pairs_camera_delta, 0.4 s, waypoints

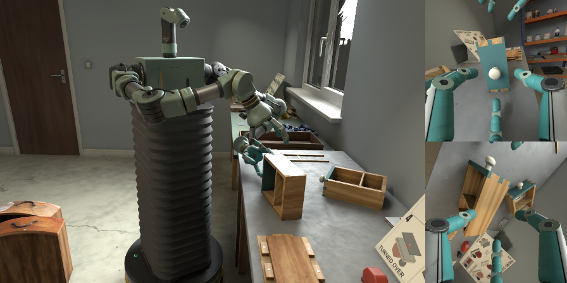R 215 -4 1007, 55 78 30, 83 -55 -11, 77, tips 0 -48 146, 39 24 147, -39 24 147. L 203 94 1201, 24 31 -92, -91 -26 -33, 74, tips 0 45 146, 39 -22 147, -39 -22 146. Base. Camera 1365, 1 -95 -31

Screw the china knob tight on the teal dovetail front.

R: position x=-36 y=-41 z=+4 rotation rx=+0.1 ry=-0.1 rz=+0.1 grip=-1 thumb thumb_x=+0 thumb_y=+2 thumb_z=+0 index index_x=+1 index_y=-1 index_z=+0 middle middle_x=-1 middle_y=+0 middle_z=+0 | L: position x=-13 y=-19 z=+47 rotation rx=-0.1 ry=+0.0 rz=+0.0 grip=+1 thumb thumb_x=+0 thumb_y=+0 thumb_z=+0 index index_x=+0 index_y=-1 index_z=+0 middle middle_x=+0 middle_y=+0 middle_z=+0 | base forward=+0 left=+0 turn_left=+0.0
